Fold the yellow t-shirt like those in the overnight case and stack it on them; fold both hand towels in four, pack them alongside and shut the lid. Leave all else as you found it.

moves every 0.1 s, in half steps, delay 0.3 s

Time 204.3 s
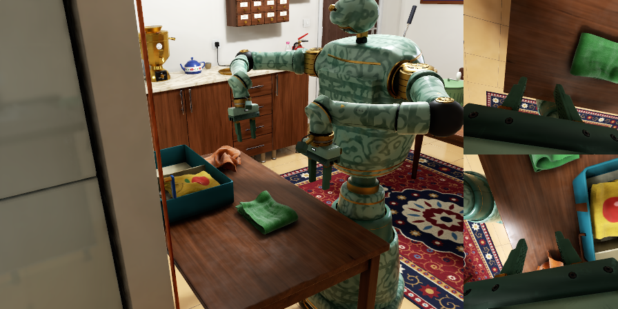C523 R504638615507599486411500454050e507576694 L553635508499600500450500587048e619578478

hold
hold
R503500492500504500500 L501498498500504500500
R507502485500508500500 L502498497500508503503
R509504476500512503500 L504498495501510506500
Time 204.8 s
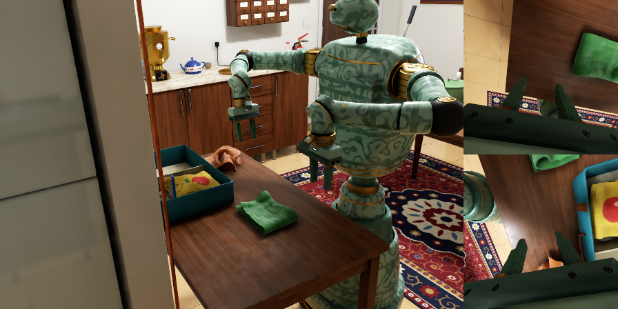C523 R504638615507599486411500454050e507576694 L554635508500600500450500587048e619578478

R511506470500518503500 L507496495501514506500
R512506461500522503500 L508494493502520507500
R514508453500526503500 L506494492501524508500
R517508450500528503500 L507496491500524510500
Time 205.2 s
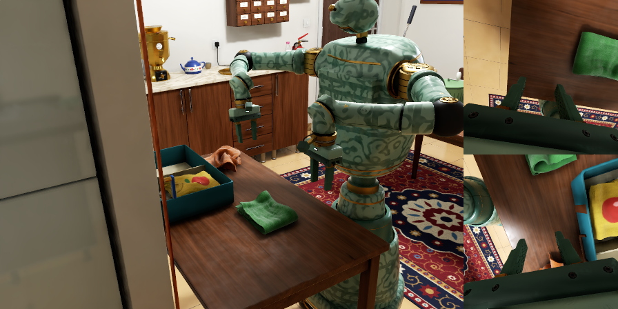C523 R505639611505599486408499461050e505576689 L554635507497600500456498590051e622578478

R517508450500526503503 L507496491501524508500
R515510451500526503500 L506494492501524508500
R515510451499526502500 L506494492503524510500
R517508452499528502500 L508494493503524510500
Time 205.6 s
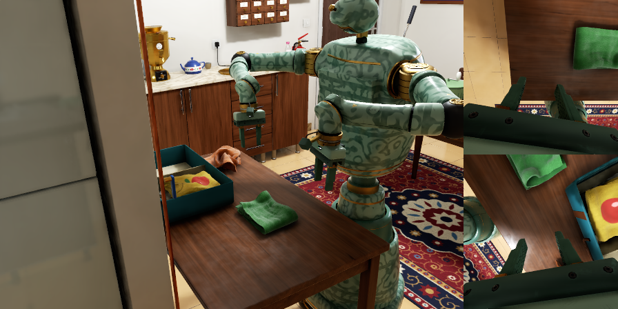C523 R508641601500599486402498480050e502575678 L555634505491600502473496596051e628580477

R517508452500528503500 L509494492501524508503
R515508451500528503500 L507494491500524510500
R514508450500528503500 L506494492500524510500
R515508451500526503500 L508494493501524508500
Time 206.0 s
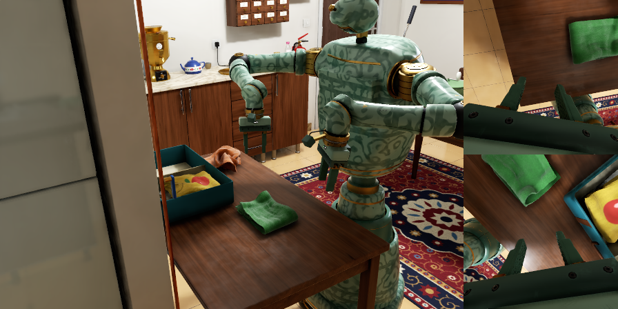C523 R511643590496599486400496500053e500575665 L557633504485599506491493599053e634580477

R517508452500526503500 L508492493503524510500
R517508452500526503500 L509494492503524510500
R517508452500526503500 L507494491501524508500
R515508451500528503500 L506494492501524508500
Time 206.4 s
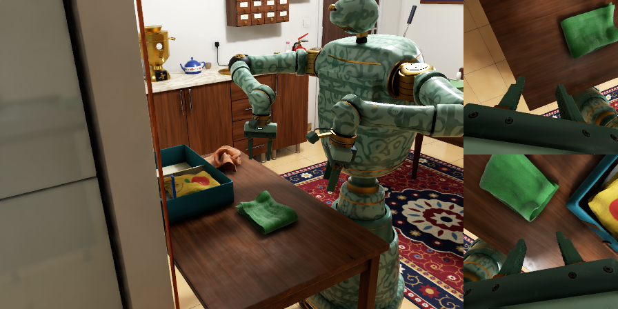C523 R514645579491599489402494521053e501574651 L558632502480598509511493599054e639580477

R515508451500528503503 L508494493501524508500
R517508452499526502500 L509494492501524508500
R517508452499526502500 L508494493501524511503
R517510452500526503500 L508494493501524511500
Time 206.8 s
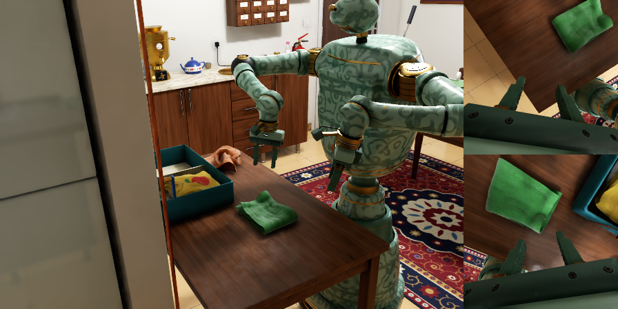C523 R517647568487599492409492541055e504573637 L560630500475596515529493595054e644580478

R517510452499528504500 L508492493501524508500
R517512452499528504500 L509494492501524508500
R514518453498526503500 L509494495501524508500
R514530453498526503500 L508494493501524508500
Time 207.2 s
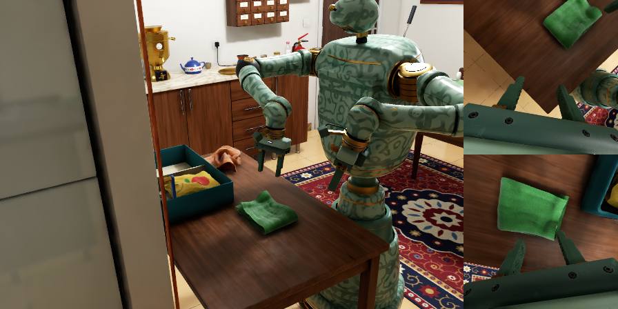C523 R521649557484599495420490559056e510574624 L561629498472594520547495588057e649580478

R511540453495526503503 L508494493503524510500
R511544453493526505500 L509494495503524510500
R511546453493526505500 L511492493501524508500
R511546453493526505500 L509492492500524510500
